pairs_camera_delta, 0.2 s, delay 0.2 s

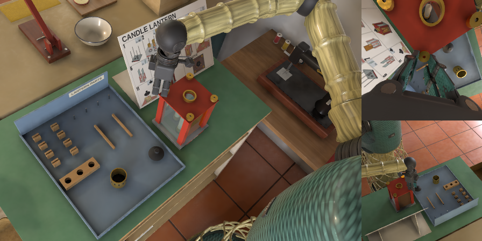R -65 -109 1032, -18 50 85, -13 84 -52, 23. Base. Camera 1056, 17 -51 -85

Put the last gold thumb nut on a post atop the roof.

position x=-2 y=+4 z=+7 grip=-9
